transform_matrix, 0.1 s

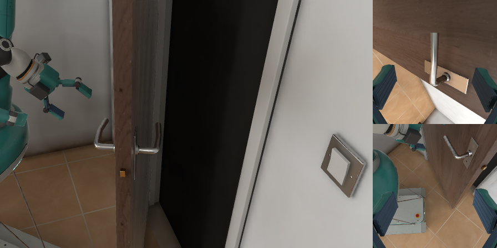R 434 -162 1230, 1 78 -63, 100 -3 -2, 96. L 432 89 1085, 61 37 -70, 66 25 71, 96. Camera 998 -710 1779, -25 75 -61, 92 37 8
right matrix: 0.034 0.999 0.007 0.434 0.627 -0.027 0.778 -0.162 0.778 -0.022 -0.628 1.230; gripper: 0.096
left matrix: -0.436 0.662 0.610 0.432 0.895 0.248 0.370 0.089 0.094 0.707 -0.701 1.085; gripper: 0.096

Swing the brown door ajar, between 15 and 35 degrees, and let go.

right matrix: 0.033 0.999 0.008 0.434 0.627 -0.027 0.778 -0.162 0.778 -0.021 -0.628 1.230
left matrix: -0.437 0.663 0.608 0.428 0.894 0.249 0.372 0.085 0.095 0.706 -0.701 1.091
